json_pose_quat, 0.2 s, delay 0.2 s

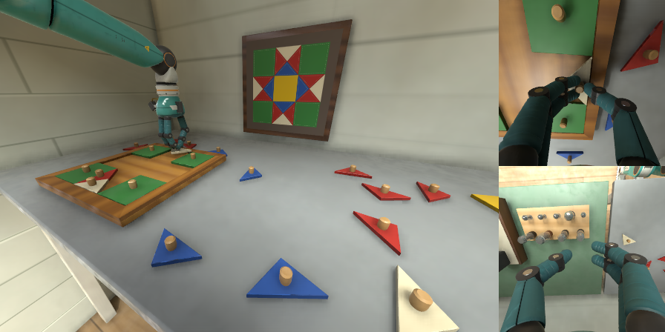R 375 -540 297, -1 0 -100, 0 100 0, 28, tips 0 -23 145, 12 22 147, -12 22 147. L 557 489 48, 0 1 -100, 100 4 0, 4, tips 0 11 146, 12 -10 147, -12 -10 147. Base. Camera 184 41 207, 82 40 -41, 44 -90 0
{"right": {"position": [0.375, -0.540, 0.297], "rotation": [0.007, -0.001, -1.000, 0.001], "gripper": 0.028, "thumb": [0.000, -0.023, 0.145], "index": [0.012, 0.022, 0.147], "middle": [-0.012, 0.022, 0.147]}, "left": {"position": [0.557, 0.489, 0.048], "rotation": [0.001, -0.693, -0.721, -0.003], "gripper": 0.004, "thumb": [0.000, 0.011, 0.146], "index": [0.012, -0.010, 0.147], "middle": [-0.012, -0.010, 0.147]}, "base": [0.000, 0.000, 0.000]}

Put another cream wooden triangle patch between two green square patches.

{"right": {"position": [0.375, -0.541, 0.296], "gripper": 0.029, "thumb": [0.000, -0.024, 0.145], "index": [0.012, 0.023, 0.147], "middle": [-0.012, 0.023, 0.147]}, "left": {"position": [0.559, 0.488, 0.040], "rotation": [0.001, -0.693, -0.721, -0.004], "gripper": 0.001, "thumb": [0.000, 0.010, 0.146], "index": [0.012, -0.009, 0.147], "middle": [-0.012, -0.009, 0.147]}}
